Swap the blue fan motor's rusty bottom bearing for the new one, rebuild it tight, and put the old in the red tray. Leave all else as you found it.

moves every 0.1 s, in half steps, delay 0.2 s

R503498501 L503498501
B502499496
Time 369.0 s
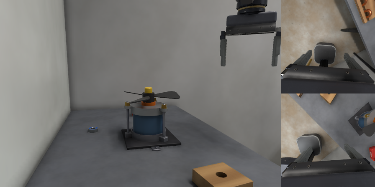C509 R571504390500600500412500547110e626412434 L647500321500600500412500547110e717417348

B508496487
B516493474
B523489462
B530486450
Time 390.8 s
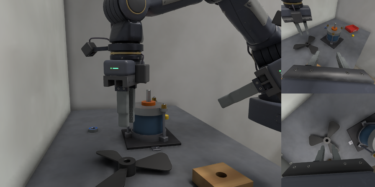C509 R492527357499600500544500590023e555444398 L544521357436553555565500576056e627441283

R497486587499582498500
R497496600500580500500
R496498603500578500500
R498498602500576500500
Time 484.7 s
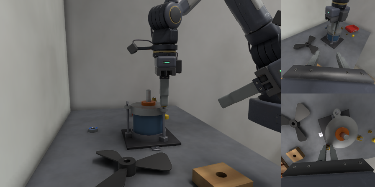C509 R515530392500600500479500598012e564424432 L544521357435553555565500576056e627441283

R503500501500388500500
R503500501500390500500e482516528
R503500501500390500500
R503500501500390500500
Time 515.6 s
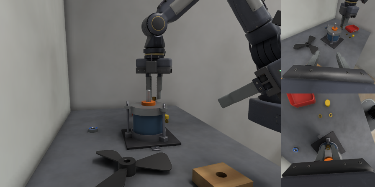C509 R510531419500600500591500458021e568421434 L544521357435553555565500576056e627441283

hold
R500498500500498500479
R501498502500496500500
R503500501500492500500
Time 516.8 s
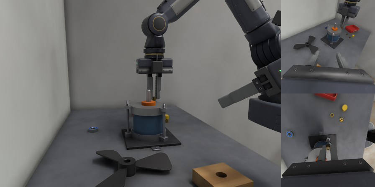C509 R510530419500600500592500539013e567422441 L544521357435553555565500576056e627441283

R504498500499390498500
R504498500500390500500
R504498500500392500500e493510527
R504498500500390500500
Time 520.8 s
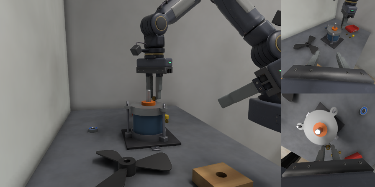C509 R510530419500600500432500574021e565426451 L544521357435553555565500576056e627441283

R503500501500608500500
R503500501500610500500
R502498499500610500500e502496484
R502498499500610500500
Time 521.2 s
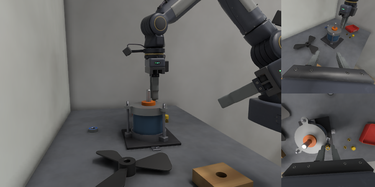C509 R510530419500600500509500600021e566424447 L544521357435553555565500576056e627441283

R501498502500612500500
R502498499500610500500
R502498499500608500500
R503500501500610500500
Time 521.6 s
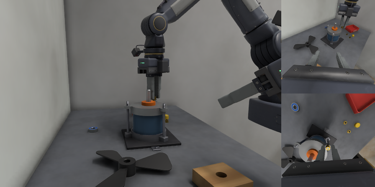C509 R510530419500600500580500560021e567423442 L544521357435553555565500576056e627441283

R503500501500612500500
R502498499500610500500
R502498499500602500500
R501498502500566500500
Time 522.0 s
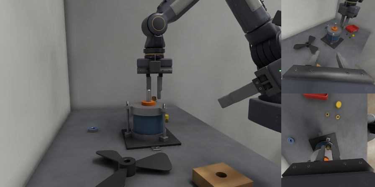C509 R510530419500600500598500482021e568421436 L544521357435553555565500576056e627441283

hold
hold
R502498499
hold
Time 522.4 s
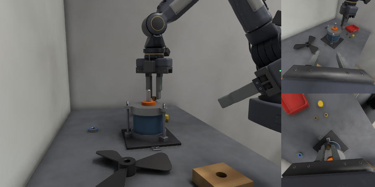C509 R510530419500600500589500454021e568421434 L544521357435553555565500576056e627441283

hold
R503498501501534502500
R503498501500564500500e501500487
R502500499500548500500
R501500502500516500500
hold
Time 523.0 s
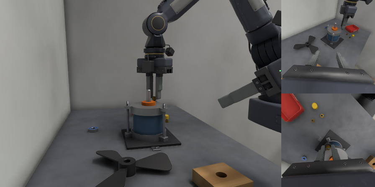C509 R510530419500600500573500431021e569421432 L544521357435553555565500576056e627441283

hold
R502498499500498500479
R502498499500492500500
R502498499500474500500
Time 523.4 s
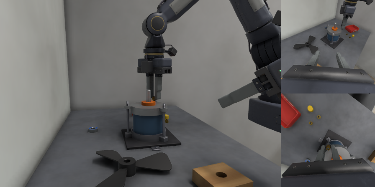C509 R510530419500600500571500429021e569421432 L544521357435553555565500576056e627441283

R503498501501454502500
R503498501501426502500
R503498501500404500500
R503498501500394500500
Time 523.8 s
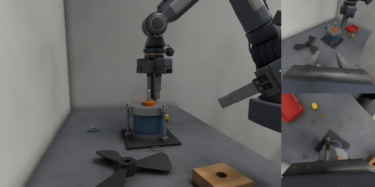C509 R510530419500600500587500450012e568421435 L544521357435553555565500576056e627441283

R503498501500392500500
R503498501500392500500
R503498501500394500500
R503498501500392500500
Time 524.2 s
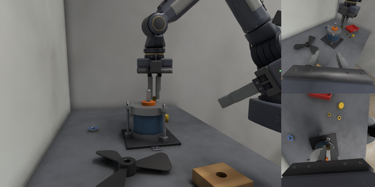C509 R510530419500600500596500528012e567422440 L544521357435553555565500576056e627441283

R503498501500392500500
R503498501500392500500
R503498501500392500500e490510526
R503498501500392500500
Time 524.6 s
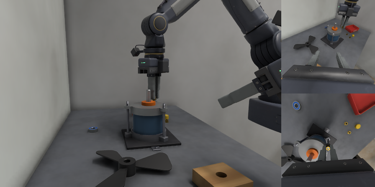C509 R510530419500600500546500589012e566423445 L544521357435553555565500576056e627441283

R503498501500392500500
R503498501500392500500
R503498501500392500500
R503498501500394500500
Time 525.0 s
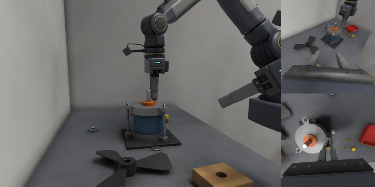C509 R510530419500600499465501594012e565425451 L544521357435553555565500576056e627441283

R503498501500392500500
R503498501500392500500
R503498501500394500500
R503498501501394502500
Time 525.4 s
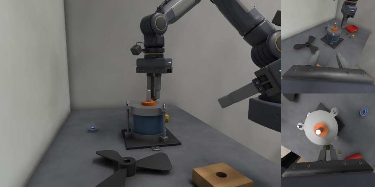C509 R510530419501600500408501538012e564427455 L544521357435553555565500576056e627441283

R503498501501392502500
R503498501500392500500e493516523
R503498501500390500500
R503498501500392500500
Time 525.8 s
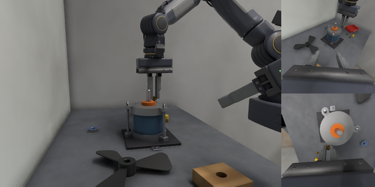C509 R510530419500600500408500460012e563430459 L544521357435553555565500576056e627441283

R503498501500392500500
R503498501500390500500
R503498501500400500500
R503498501500438500500
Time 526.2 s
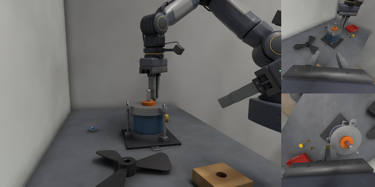C509 R510530419500600500467500405012e562432463 L544521357435553555565500576056e627441283

R503498501500480500500
hold
R503498501500500500500
hold
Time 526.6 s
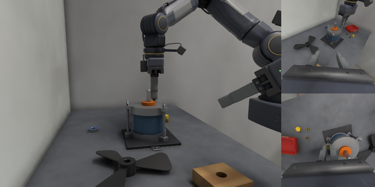C509 R510530419500600500505500400012e562433464 L544521357435553555565500576056e627441283

R503498501500502500510
R503498501500504500509
R503498501500508500500
R503498501500526500500
R502498499500546500500
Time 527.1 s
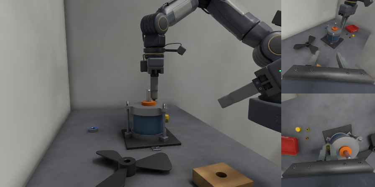C509 R510530419500600500502500400017e562433464 L544521357435553555565500576056e627441283

R502500499500574500500
R502498499500598500500
R502498499500608500500e502492484
R502498499500608500500
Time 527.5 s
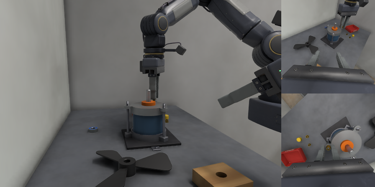C509 R510530419500600500450500413021e563431461 L544521357435553555565500576056e627441283

R502498499500610500500
R502498499500610500500
R503498501500608500500
R503498501500610500500
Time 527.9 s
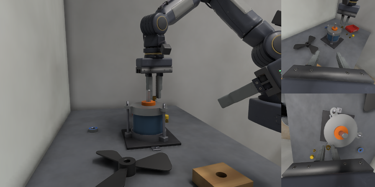C509 R510530419500600500402500478021e563429457 L544521357435553555565500576056e627441283

R502498499500612500500
R500498500500610500500
R501498502500610500500
R503498501500610500500
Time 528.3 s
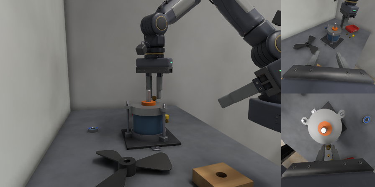C509 R510530419500600500418500558021e565426453 L544521357435553555565500576056e627441283

R502498499500608500500e500496485
R502498499500610500500
R503500501500610500500
R503500501500612500500
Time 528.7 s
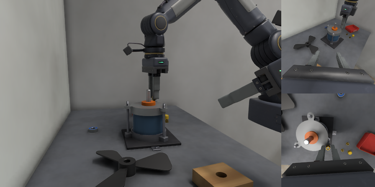C509 R510530419500600500487500599021e566425449 L544521357435553555565500576056e627441283

R502498499500612500500
R502498499500612500500
R503498501500608500500
R503498501500608500500
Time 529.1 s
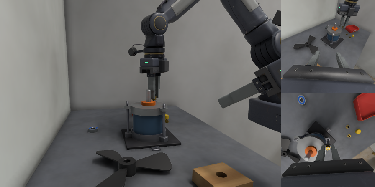C509 R510530419500600500566500575021e567423443 L544521357435553555565500576056e627441283

R502498499500612500500
R502498499500610500500
R503498501500610500500
R503498501500602500500
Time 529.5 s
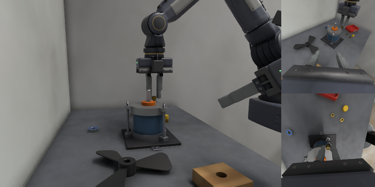C509 R510530419500600500600500502021e568421438 L544521357435553555565500576056e627441283

R502500499500564500500e500500489
R500500500501522502500
R501498502
hold
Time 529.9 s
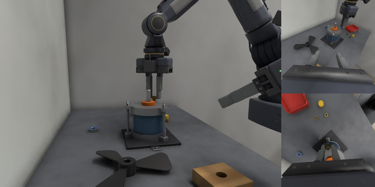C509 R510530419500600500589500454021e568421435 L544521357435553555565500576056e627441283

R503498501500498500479
R503500501500496500500
R503500501500490500500
R502498499500474500500
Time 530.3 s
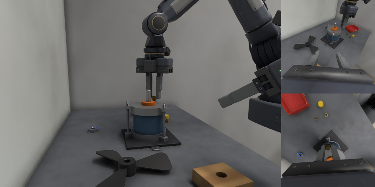C509 R510530419500600500589500455020e568421435 L544521357435553555565500576056e627441283

R502498499500454500500
R502498499500426500500
R502498499500404500500
R502498499499392498500
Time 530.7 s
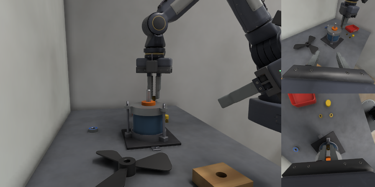C509 R510530419499600500599501489012e568421437 L544521357435553555565500576056e627441283

R503498501499390498500
R503498501500388500500
R503498501500392500500
R503498501500392500500
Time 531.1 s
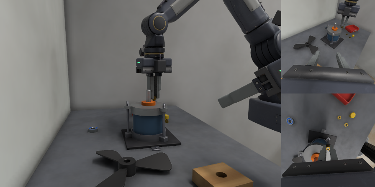C509 R510530419500600500575500566012e567423443 L544521357435553555565500576056e627441283

R504498500500388500500
R504498500500390500500
R504498500502388499500
R503498501502392499500
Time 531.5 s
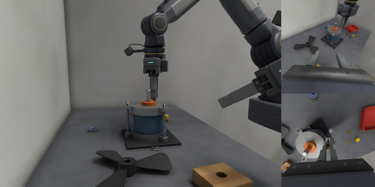C509 R510530419500600499502501600012e566424448 L544521357435553555565500576056e627441283

R503498501500390500500
R503498501500388500500e492512526
R503498501500392500500
R503498501500392500500
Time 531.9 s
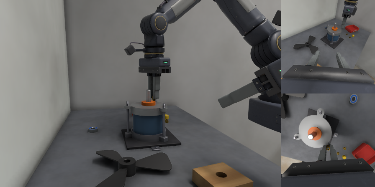C509 R510530419500600500427500568012e565426452 L544521357435553555565500576056e627441283

R503498503500388500500
R503498503500390500500
R503498503501392502500
R503498501501390502500
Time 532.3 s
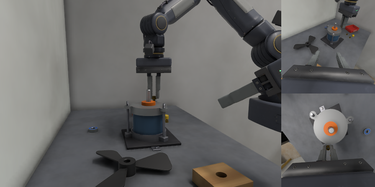C509 R510530419500600500400500492012e564428457 L544521357435553555565500576056e627441283

R503498501500390500500
R503500501502390499500
R501500502500390500500e491520524
R501498502500392500500
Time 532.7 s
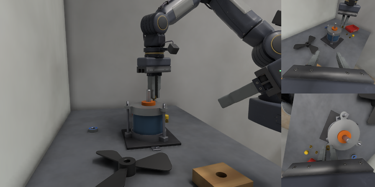C509 R510530419500600500440500420012e563431461 L544521357435553555565500576056e627441283

R501498502500400500500
R503498501500436500500
hold
hold
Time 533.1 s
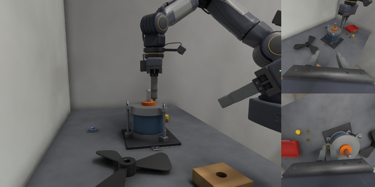C509 R510530419500600500504500400012e562434465 L544521357435553555565500576056e627441283

R500498500501500502500
hold
hold
R503498501500504500510
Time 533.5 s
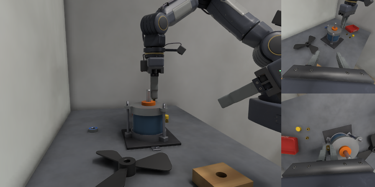C509 R510530419500600500505500400012e562434465 L544521357435553555565500576056e627441283

R503498501500510500509
R503498501500524500500
R502498499500544500500
R502498499500570500500
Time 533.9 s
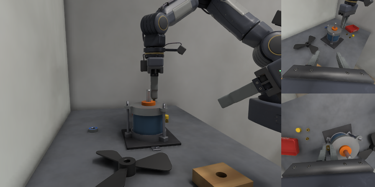C509 R510530419500600500496500400013e562433464 L544521357435553555565500576056e627441283

R503500501500590500500
R503498501500598500500
R502498499500598500500
R502498499500598500500
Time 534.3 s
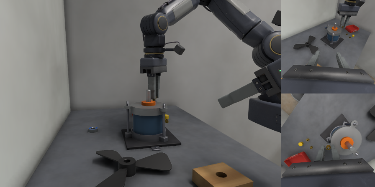C509 R510530419500600500438500422021e563431461 L544521357435553555565500576056e627441283

R502498499500600500500
R502498499500598500500e501494487
R503498501500598500500
R503498501500600500500
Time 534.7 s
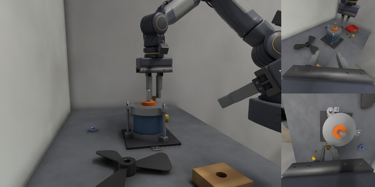C509 R510530419500600500401500484021e564428457 L544521357435553555565500576056e627441283

R502498499500592500500
R500498500500556500500
hold
R503498501500502500500
